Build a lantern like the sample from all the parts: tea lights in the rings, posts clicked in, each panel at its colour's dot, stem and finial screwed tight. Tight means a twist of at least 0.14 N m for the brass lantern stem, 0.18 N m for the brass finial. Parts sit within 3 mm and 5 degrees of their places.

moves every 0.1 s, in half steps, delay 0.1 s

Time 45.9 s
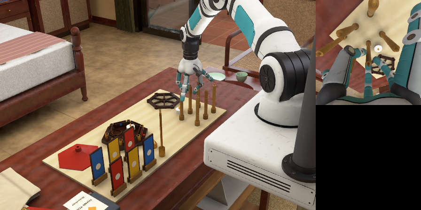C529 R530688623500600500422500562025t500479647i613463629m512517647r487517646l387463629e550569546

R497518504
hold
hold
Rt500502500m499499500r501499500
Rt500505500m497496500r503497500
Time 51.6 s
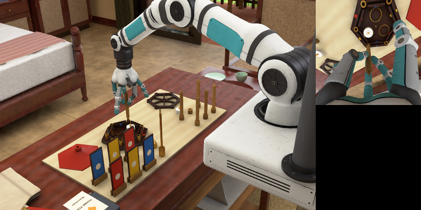C529 R464684597499600498422501562008t500488646i589471645m507510647r493510646l411471645e519575532

hold
hold
hold
R497512506
R497520506
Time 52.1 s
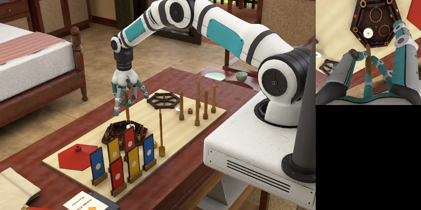C529 R464685597499600498422501563008t500488646i589471645m507510647r493509646l411471645e519576532

R495522505m492485490
R495518505
R495518505
R497522504t501520486m490484488r510487490
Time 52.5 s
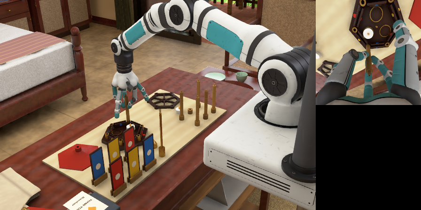C529 R464688597499600498422500563008t500488646i589471645m508510647r493509646l411471645e518578533

R497522504t501522485m489482487r511486489
Rt501524483m487481485r512484487
R497514504t501524483
R497508504t501524483
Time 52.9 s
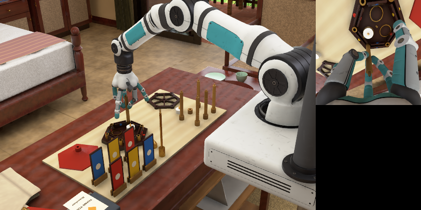C529 R464688597499600498422500563007t500489646i589471645m508510646r494509645l411471645e518579533

R497504504t501524483
R497500504
R495498503
Rt501522485m489482487r510486489
